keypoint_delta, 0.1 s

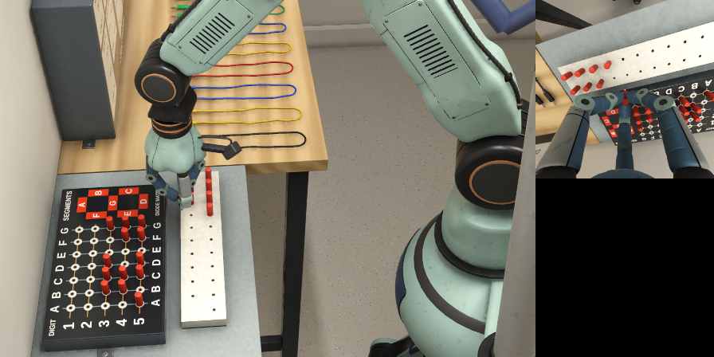R -135 944 878, 1 100 0, -65 0 -76, 5, tips 0 -10 145, 10 6 145, -8 5 145. Base. Camera 1036, 0 72 70, 100 -1 0

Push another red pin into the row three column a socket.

R477487463505500506495500494t500518489i476487482m524486482
